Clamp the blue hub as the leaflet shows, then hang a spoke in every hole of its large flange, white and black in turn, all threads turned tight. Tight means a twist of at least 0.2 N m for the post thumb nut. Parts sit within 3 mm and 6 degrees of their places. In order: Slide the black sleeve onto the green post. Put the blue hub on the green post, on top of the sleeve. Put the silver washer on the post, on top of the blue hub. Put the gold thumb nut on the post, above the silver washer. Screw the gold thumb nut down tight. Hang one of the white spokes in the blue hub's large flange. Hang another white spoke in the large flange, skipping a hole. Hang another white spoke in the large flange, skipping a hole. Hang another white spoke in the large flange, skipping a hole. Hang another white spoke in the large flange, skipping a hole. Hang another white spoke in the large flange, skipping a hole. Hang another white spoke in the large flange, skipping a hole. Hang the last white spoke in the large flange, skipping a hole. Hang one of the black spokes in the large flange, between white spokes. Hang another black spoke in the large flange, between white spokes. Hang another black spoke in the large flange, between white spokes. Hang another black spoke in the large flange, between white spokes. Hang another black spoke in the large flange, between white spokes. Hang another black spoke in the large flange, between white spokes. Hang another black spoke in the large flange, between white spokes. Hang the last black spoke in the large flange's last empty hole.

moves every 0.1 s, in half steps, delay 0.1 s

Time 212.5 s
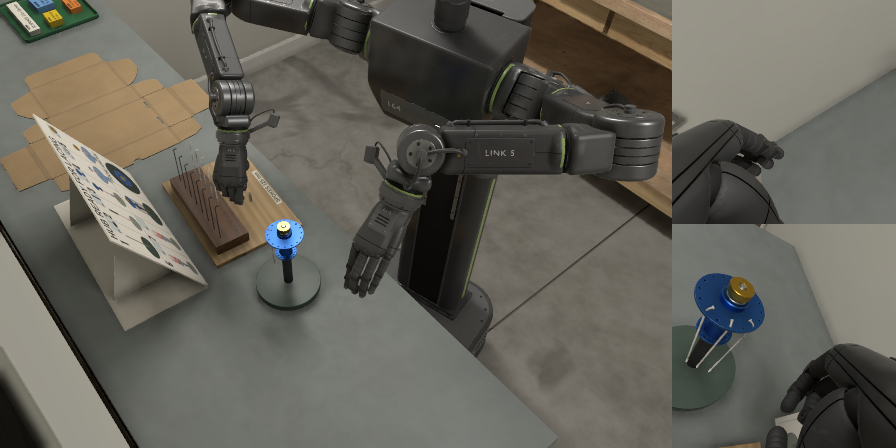C549 R447744478501600507496507400006t515526591i515552592m505536562r492533555l482533550e432683570 L509703401500600500560500580080t513510603i518411604m503410605r489410602l476412586e600658422

R454514568496472500500
R454514568494472500500
R456512569494470500500
R456512567494470500500
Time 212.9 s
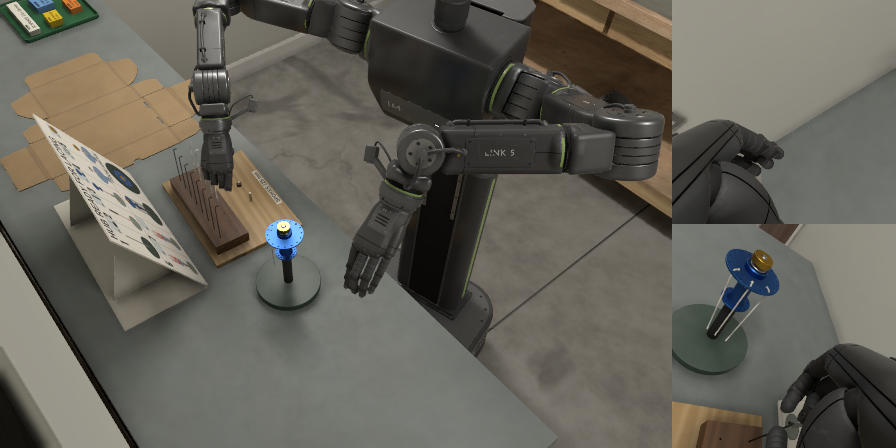C549 R439746489500600504513504401006t515526591i515552592m505536562r492533555l482533550e436690584 L509703401500600500560500580080t513510603i518411604m503410605r489410602l476412586e600658422

R456512567494470500500
R458512561496472500500
R464510555496476500500
R477506537498484500500
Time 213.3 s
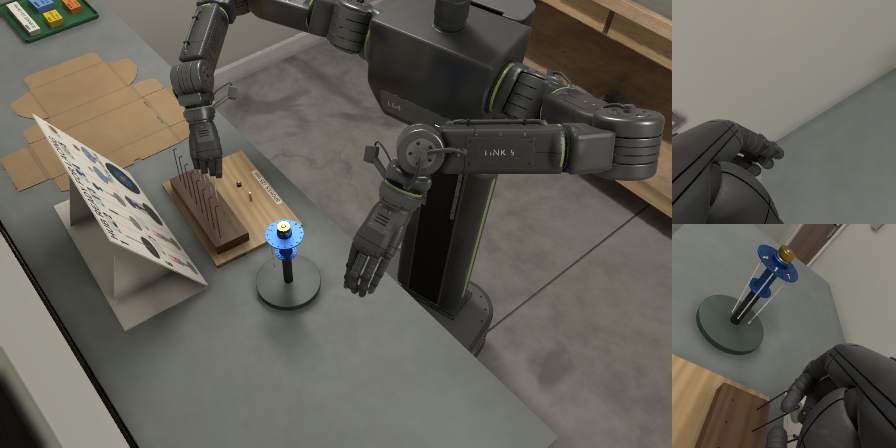C549 R432748499500600501528501404006t515526591i515552592m505536562r492533555l482533550e440694591 L509702402500600500560500580080t513510603i518411604m503410605r489410602l476412586e600658422

hold
hold
hold
hold
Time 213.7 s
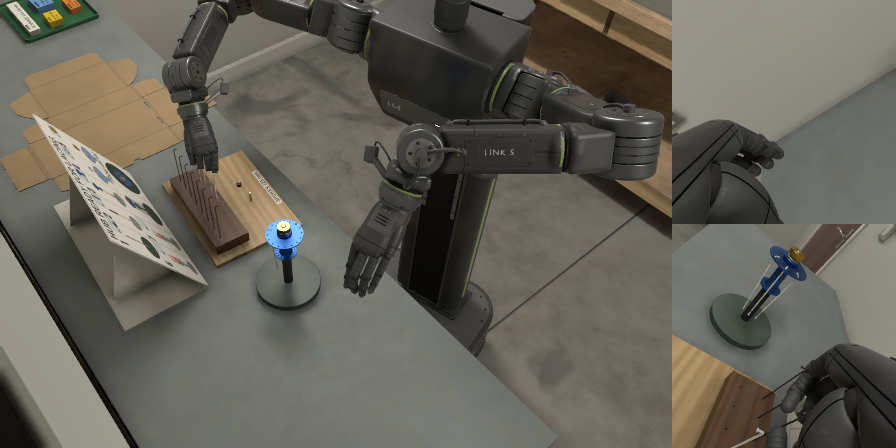C549 R430749502500600500532500405006t515526591i515552592m505536562r492533555l482533550e441695593 L509703401500600500560500580080t513510603i518411604m503410605r489410602l476412586e600658422

hold
hold
hold
hold
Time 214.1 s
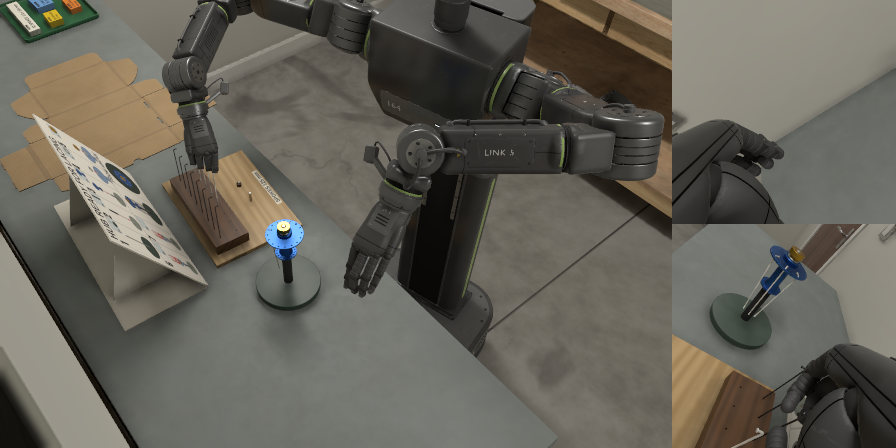C549 R430749502500600500532500405006t515526591i515552592m505536562r492533555l482533550e441695593 L509703402500600500560500580080t513510603i518411604m503410605r489410602l476412586e600658422

hold
hold
hold
hold
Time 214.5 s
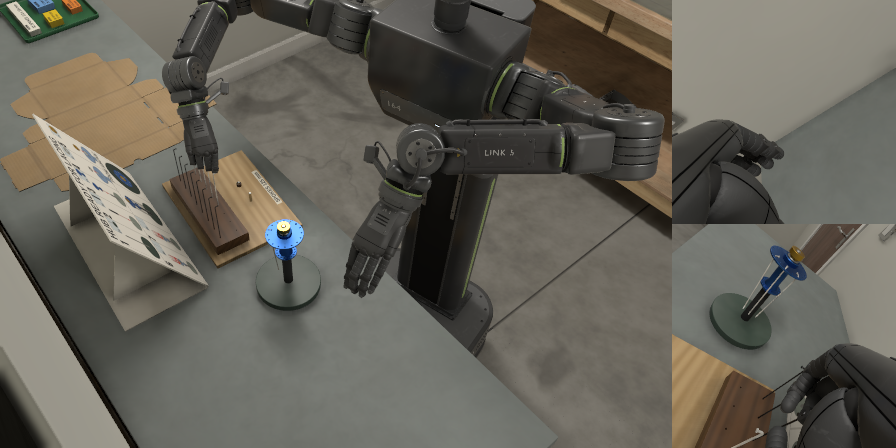C549 R430749502500600500532500405006t515526591i515552592m505536562r492533555l482533550e441695593 L509703401500600500560500580080t513510603i518411604m503410605r489410602l476412586e600658422

hold
hold
R502510500
R502522498
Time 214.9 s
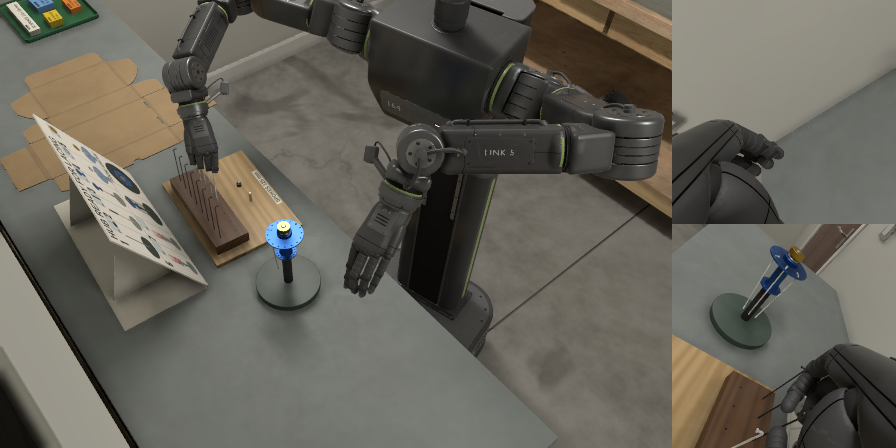C549 R430749502500600500532500405006t515526591i515552592m505536562r492533555l482533550e441695593 L509703401500600500560500580080t513510603i518411604m503410605r489410602l476412586e600658422

R502528498
R502530500
R502524500
R502518500
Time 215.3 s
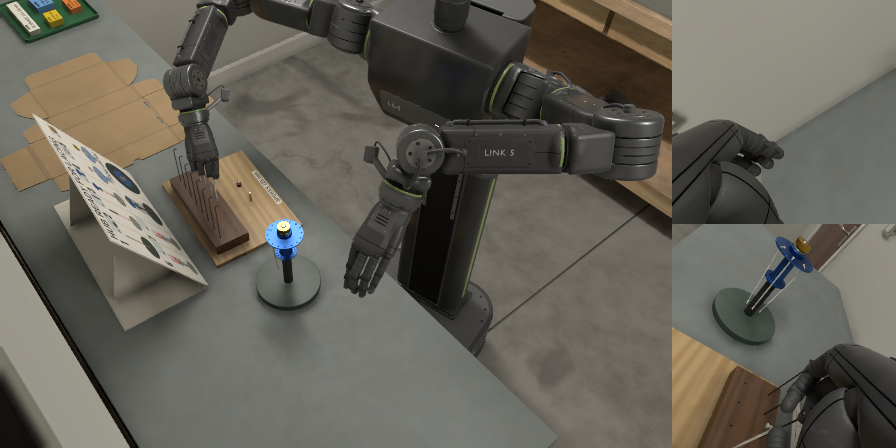C549 R430754502500600500532500405006t515526591i515552592m505536562r492533555l482533550e441695592 L509703401500600500560500580080t513510603i518411604m503410605r489410602l476412586e600658422

R502510500
hold
hold
hold
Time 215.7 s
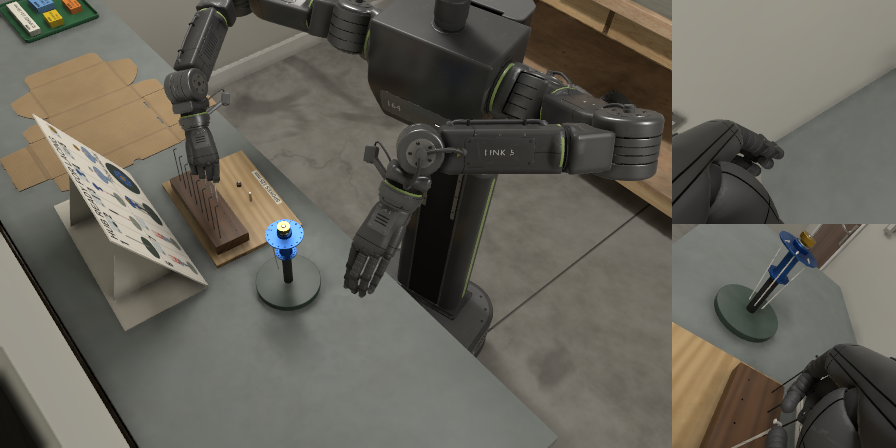C549 R430756501500600500532500405006t515526591i515552592m505536562r492533555l482533550e440695592 L509703401500600500560500580080t513510603i518411604m503410605r489410602l476412586e600658422

Rt500505500i500495500
hold
Ri501495500
Rt500503500i501495500
Ri501495500
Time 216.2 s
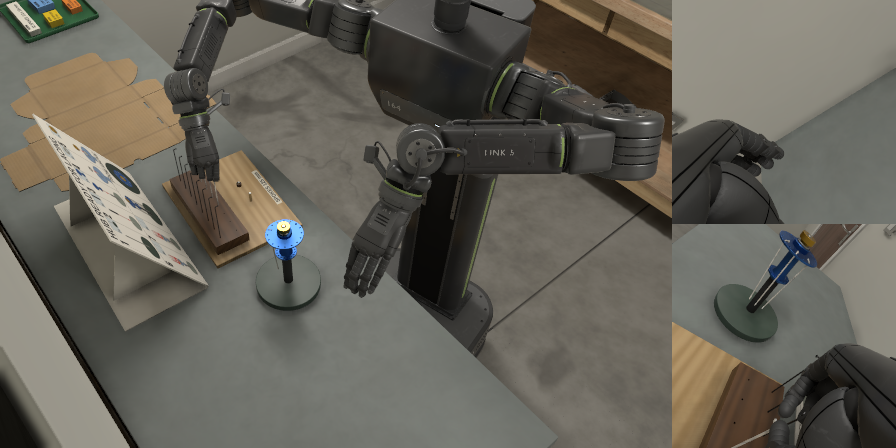C549 R430756501500600500532500405000t515531591i516547592m505536562r492533555l482533550e440695592 L509703401500600500560500580080t513510603i518411604m503410605r489410602l476412586e600658422

Rt500503500i500496500
Rt500504500i500497499
Rt500502500
R502494500t501502498i501496497
